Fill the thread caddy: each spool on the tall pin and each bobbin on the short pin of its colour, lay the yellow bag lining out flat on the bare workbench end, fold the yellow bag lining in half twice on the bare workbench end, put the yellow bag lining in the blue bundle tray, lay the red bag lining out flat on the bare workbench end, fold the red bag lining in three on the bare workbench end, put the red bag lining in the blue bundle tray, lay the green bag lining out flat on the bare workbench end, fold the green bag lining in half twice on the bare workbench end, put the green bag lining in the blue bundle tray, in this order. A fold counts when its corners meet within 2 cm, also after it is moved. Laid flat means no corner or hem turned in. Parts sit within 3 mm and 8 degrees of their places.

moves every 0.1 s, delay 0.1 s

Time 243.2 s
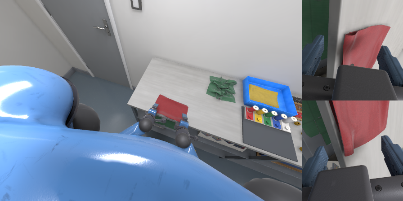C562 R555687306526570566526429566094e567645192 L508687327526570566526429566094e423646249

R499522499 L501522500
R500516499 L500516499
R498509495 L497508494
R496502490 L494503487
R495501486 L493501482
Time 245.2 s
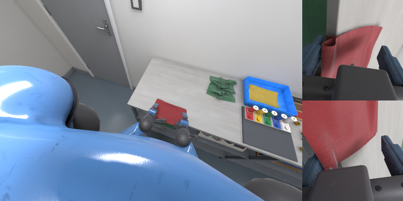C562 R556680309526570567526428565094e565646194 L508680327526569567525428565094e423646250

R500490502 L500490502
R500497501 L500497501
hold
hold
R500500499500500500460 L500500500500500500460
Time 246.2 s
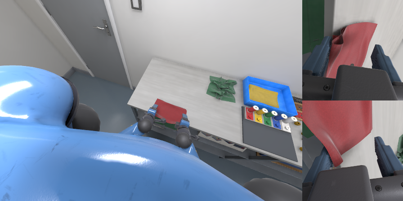C562 R555679306526570567526428565058e567645192 L507679325526569567525428565057e420645250

R497509492500500500460 L497509492500500500460
R496509491500500500460 L496509492500500500460
R496510491500500500471 L496510491500500500460
R497509493 L497509492500500500460
R498505495 L498505495
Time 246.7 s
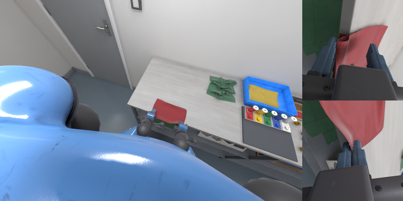C562 R553685302526569567526428565006e572644190 L505685320526569567525428564040e415643251

L499502498500500500460
L500500500500500500467
hold
hold
hold
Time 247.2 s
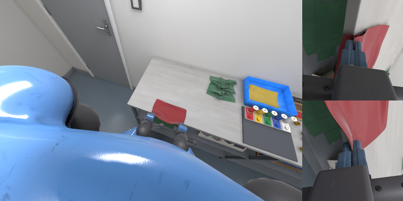C562 R553685301526570567526428565006e572643190 L505685320526569567525428564002e415643251

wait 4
R501493503496500501500 L502492504496500502500
R503484507492500503500 L503483508492500503500
R504477510490500504500 L504476511489500504500
R504473512488500505500 L505472514488500505500
R506470518487500505500 L507469520488500505500
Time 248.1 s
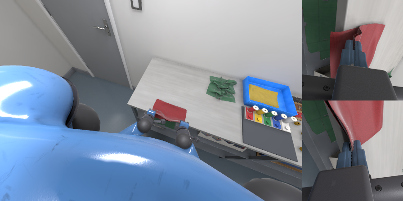C562 R554677305523578558529438573006e563648198 L506677324523578558529438573002e428648250

R509468525488500504500 L510468526488500505500
R512468530488500504500 L512469530488500505500
R513471534489500504500 L513471533489499504500
R515476538491500503500 L514476537491499504500
R516482540493500502500 L515482541493500503500
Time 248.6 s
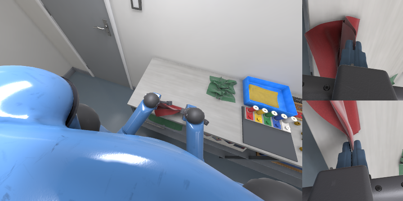C562 R560661320515590540533457584006e554653235 L512660340516590540533457584002e460653273

R516489542495500502500 L516489543495500502500
R516495543496500501500 L517495543496500502500
R517500542497501501500 L517500542497500501500
R516503542497501502500 L516504541496500501500
R515506540495500502500 L515507540496500502500
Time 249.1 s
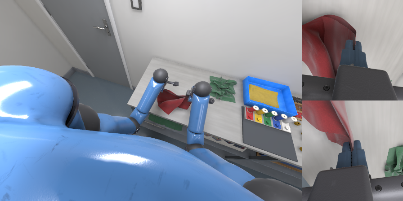C562 R569657343512594531535467588006e557646262 L521657363512594531535467588002e475646295

R514508538495500502500 L515508537495500502500
R512508531496500501500 L512507531496500501500
R509506522497500501500 L509506522497500501500
R503503511 L505503511
R500500502
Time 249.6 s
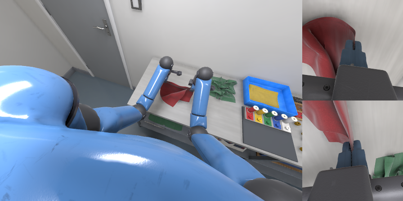C562 R576661360509597523535476590006e561639275 L528660380509597523536476590002e482639307

hold
hold
hold
hold
hold
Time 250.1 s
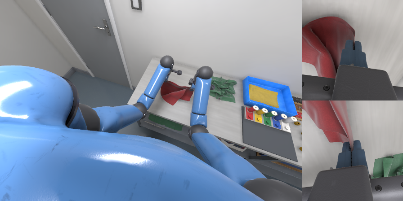C562 R576661360509597523535475590006e561639275 L528660380509597523536475590002e482639307

hold
R500501501 L500501500
R503506507498500501500 L502506507498500501500
R506512514496500502500 L505513515495500502500
R509519523493500503500 L509520524493500502500
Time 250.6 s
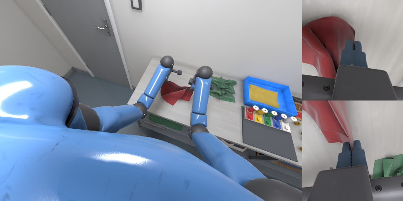C562 R577663363508597521536477591006e562637279 L529662383508597521536478591002e484636311

R511523528492500503500 L511524529492500503500
R511524528492500503500 L511525529492500503500
R509523524492500503500 L510523525492500503500
R508521521494500502500 L508521521494500502500
R507519518496500502500 L507520518497500501500
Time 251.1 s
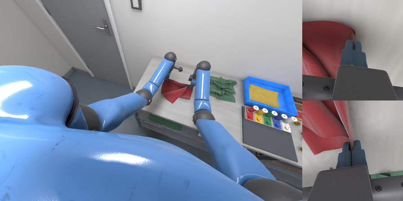C562 R582676376502600506537494593006e567621295 L534676396502600505537494593002e491620326

R506518516498500501520 L507519516499500500524
R505516514501500499500 L506516514502500499500
R504513510503500499500 L504512511504500498500
R502506505 L502506505504500499500
hold
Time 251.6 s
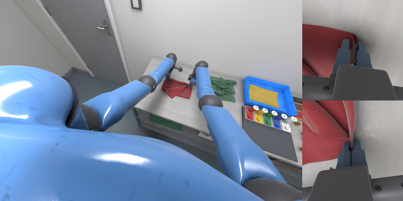C562 R585685383502600505537495593011e569609303 L537685404503600507537493593026e494610333

R500497500 L500498500
R501497502501500499500 L500497502
R503496509504500498500 L503496509503500498500
R504491513506500498534 L505492512506500497534
R501478503503500499500 L501478502503500499500
